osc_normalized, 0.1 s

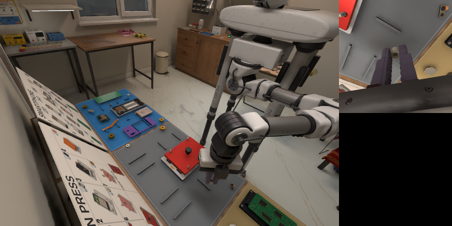R 666 172 84, -1 1 -100, -69 72 1, 13. Base. Camera 975 260 556, -57 -55 -61, -73 68 7

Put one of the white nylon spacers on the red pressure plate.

[-0.003, -0.131, 0.003, 0.001, 0.002, 0.281, 0.84, 0.000, 0.000, 0.000]
